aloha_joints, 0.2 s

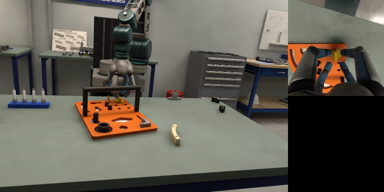R joints -61 90 -1 140 -1 41 -88, 362 27 61, 1 1 -100, 50 87 1, 42, tips 0 -31 157, 31 0 157, 0 30 157, -31 0 158. Torso joints 591. Base. Camera 1326 -75 347, -93 21 -29, 19 98 9
[-1.058, 1.566, -0.012, 2.438, -0.016, 0.708, -1.543, 0.26, 0.000, -0.031, 0.157, 0.031, 0.000, 0.157, 0.000, 0.030, 0.157, -0.031, 0.000, 0.158, 0.591, 0.000, 0.000, 0.000]

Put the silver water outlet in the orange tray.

[-0.875, 1.369, -0.212, 2.508, -0.019, 0.839, -1.521, 0.27, 0.000, -0.031, 0.157, 0.032, 0.000, 0.157, 0.000, 0.031, 0.157, -0.032, 0.000, 0.158, 0.589, 0.000, 0.000, 0.000]
